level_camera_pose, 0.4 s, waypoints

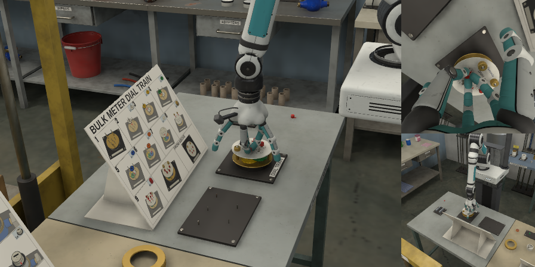R 106 777 1357, 0 100 0, 37 0 93, 6, tips 0 -9 146, 90 -29 145, 6 9 145, -7 11 146, -89 -29 145. Base. Camera 852, -2 47 88, 100 4 0
R527694589500600500537500593006t500500500i500500500m500500500r500500500l500500500 B500500500

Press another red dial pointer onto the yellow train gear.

R527695589500600500543500590004t499522484m489486489r513481485l499500500
